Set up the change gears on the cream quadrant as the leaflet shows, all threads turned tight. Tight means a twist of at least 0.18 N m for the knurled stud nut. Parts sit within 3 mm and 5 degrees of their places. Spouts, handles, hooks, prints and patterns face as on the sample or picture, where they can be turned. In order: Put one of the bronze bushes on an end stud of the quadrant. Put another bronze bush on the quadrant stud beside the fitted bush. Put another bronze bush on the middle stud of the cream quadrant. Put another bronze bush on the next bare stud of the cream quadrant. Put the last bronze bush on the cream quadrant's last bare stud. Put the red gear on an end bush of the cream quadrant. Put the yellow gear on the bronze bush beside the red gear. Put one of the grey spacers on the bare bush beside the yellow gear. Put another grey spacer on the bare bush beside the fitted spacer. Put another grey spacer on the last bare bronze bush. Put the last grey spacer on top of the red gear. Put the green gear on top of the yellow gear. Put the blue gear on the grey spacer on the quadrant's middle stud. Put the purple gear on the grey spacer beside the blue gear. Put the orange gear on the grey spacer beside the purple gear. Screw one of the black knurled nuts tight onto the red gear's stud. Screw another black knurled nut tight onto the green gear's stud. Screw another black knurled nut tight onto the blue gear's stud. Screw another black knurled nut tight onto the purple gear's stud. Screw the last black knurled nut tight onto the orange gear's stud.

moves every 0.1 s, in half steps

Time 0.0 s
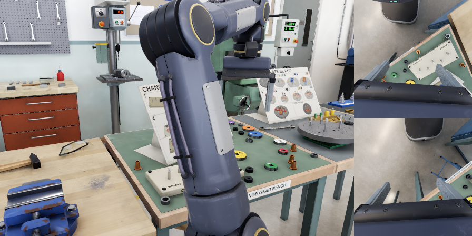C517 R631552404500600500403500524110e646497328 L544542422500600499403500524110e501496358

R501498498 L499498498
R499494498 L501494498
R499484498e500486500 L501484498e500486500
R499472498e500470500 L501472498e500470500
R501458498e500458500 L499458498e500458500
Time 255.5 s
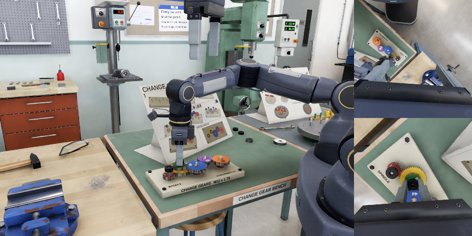C517 R504595452500600500514500599025e565528500 L516508401501600500458500409110e571463347

R502500501500608500500e497494495
R502500501500610500500
R502500501500610500500e501492498
R502500501500610500500
R502500501500610500500e501494498
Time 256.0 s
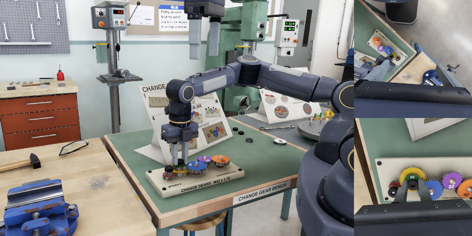C517 R504595452500600500591500542025e565526500 L516508401501600500458500409110e571462347

R502500501502610501500
R502500501502608501500
R502500501500610500500e501488496
R502500501500612500500
R502500501500610500500e501490496
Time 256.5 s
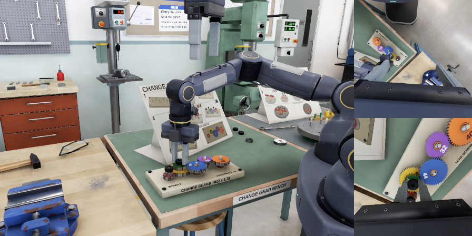C517 R504595452500600500585500447025e565522499 L516508401501600500458500409110e571463347

R502500501500608500500
R502500501500612500500e500488494
R502500501502612501500
R502500501502610501500e498488491
R502500501500610500500
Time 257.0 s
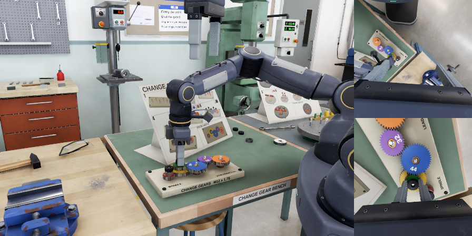C517 R504595452500600500501500400025e565518497 L516508401501600500458500409110e571463347

R502500501500612500500
R502500501500608500500e499486489
R502500501500608500500
R502500501502610501500e501486490
R501500502502610501500
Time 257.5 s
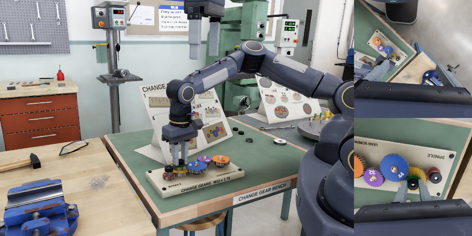C517 R504595451500600500417500444025e566513494 L516508401501600500458500409110e571463347

R501500502500610500500
R501500502500612500500e499484487
R501500502502610501500
R501500502502606501510
R501498502502592501506e500486485
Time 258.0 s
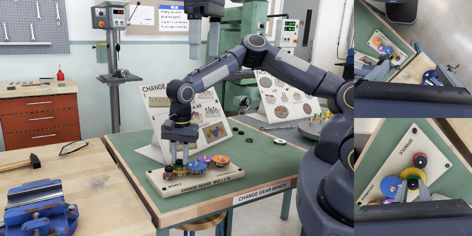C517 R504595451500600500407500537026e566508490 L516508401501600500458500409110e571462347

R501498502500574500509
R502498501500542500500
R502498499500510500500
R504498499500474500500
R504498499500446500500
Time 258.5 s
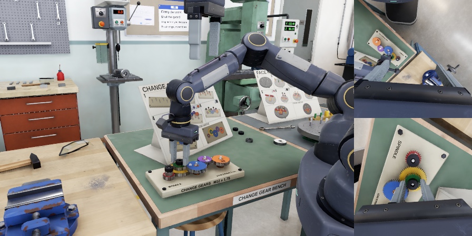C517 R504595452500600500413500549034e566507489 L516508401501600500458500409110e571463347

R502500501500418500500e498520514
R502500501500400500500
R502498501500390500500
R502498499500388500500e497522516
R502500499500390500500
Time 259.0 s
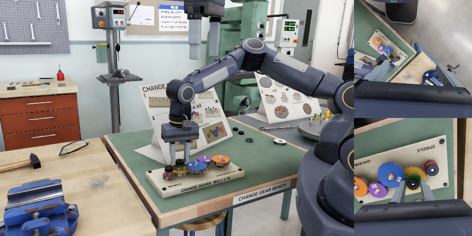C517 R504595452500600500405500470034e566511493 L516508401501600500458500409110e571463347

R502500501500390500500
R502498501500390500500e499522512
R502498499500390500500
R502500501500390500500
R502498499500390500500e497522510
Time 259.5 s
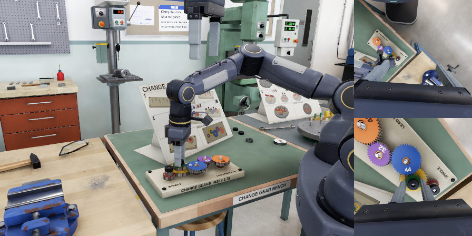C517 R504595452500600500482500402034e566516496 L516508401501600500458500409110e571463347

R502498501500390500500
R502500501500390500500
R502498501500392500500e496518505
R502498499501390498500
R502500501500388500500
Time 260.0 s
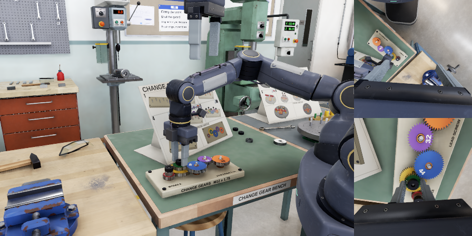C517 R504595452500600500566500425034e565521498 L516508401501600500458500409110e571463347

R502500501500390500500e498518506
R502498501500390500500
R502498499500392500500e498520506
R502498499500390500500
R504500499500390500500
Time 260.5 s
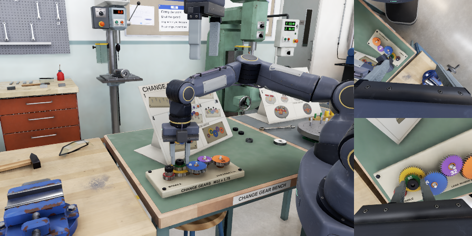C517 R504595452500600500597500524034e565525499 L516508401501600500458500409110e571463347

R502498501500388500500e499514504
R502498501500388500500
R502500501500388500500
R502498501500390500500e498516501
R502498501500390500500
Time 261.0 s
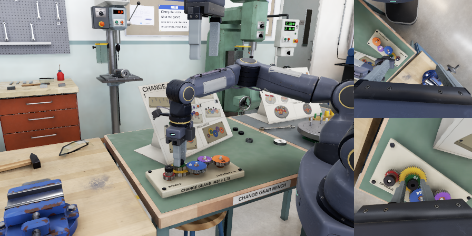C517 R504595452500600500532500595034e565528500 L516508401501600500458500409110e572462347

R502498501498394499466
R502498499500410500500e499510502
R502500499500428500500
R502500499500460500500
R502498501500486500500
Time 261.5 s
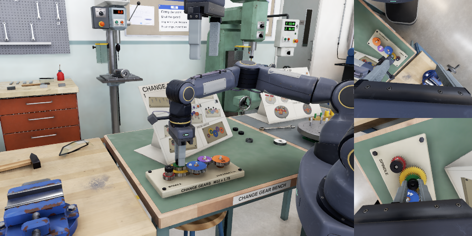C517 R504595452500600500470500596025e565530501 L516508401501600500458500409110e571462347

R502498501
hold
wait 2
R502498501500526500500
R502498501500556500500
R502498501500584500500e499498498
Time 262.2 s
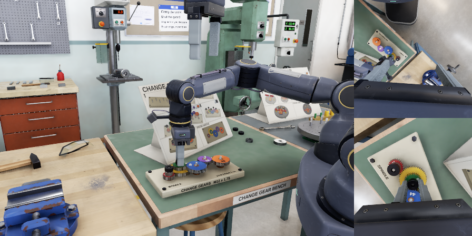C517 R504595452500600500488500599025e565529500 L516508401501600500458500409110e572462347

R502498501500600500500
R502498501499608502500
R502498501502610501500e502490499
R502498501500610500500
R502498501500608500500e501492498
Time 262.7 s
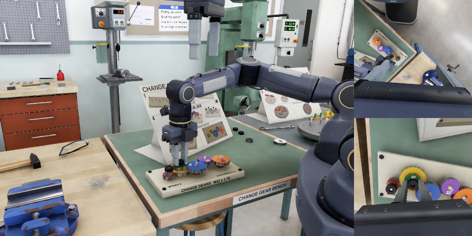C517 R504595452500600500581500559025e565527500 L516508401501600500458500409110e571463347

R502498501502608501500
R502498501502610501500e501490496
R502498501502612501500
R502498501500610500500
R502498501500612500500e501488496
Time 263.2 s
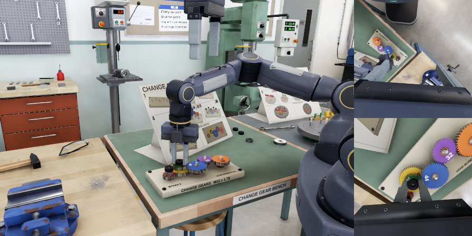C517 R504595452500600500593500464025e565523499 L516508401501600500458500409110e571463347

R502498501500610500500
R502498501500608500500
R502498501502608501500e500488494
R502498501500610500500
R502498501500612500500
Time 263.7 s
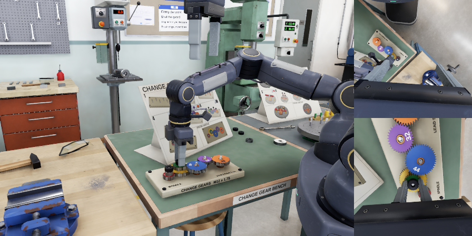C517 R504595452500600500521500402025e565520498 L516508401501600500458500409110e571462347

R502498501500612500500e502484492
R502498501500610500500
R502498501500610500500e500486492
R502498501500610500500
R502498501500610500500e501484490
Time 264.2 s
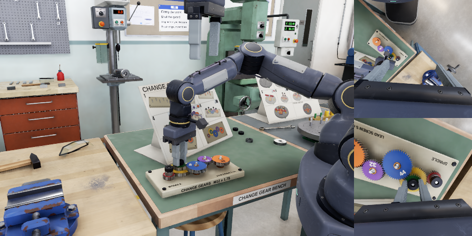C517 R504595452500600500430500429025e566515495 L516508401501600500458500409110e571462347

R502498501502610501500
R502498501502612501500e499484487
R502498501500610500500
R502498501500610500500
R502498501500606500510e500484485
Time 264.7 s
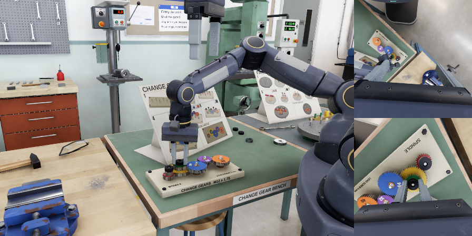C517 R504595452500600500402500521025e566510492 L516508401501600500458500409110e571462347

R502498501500594500506
R502498501500570500509
R502498501500540500500
R502498501500516500500
hold
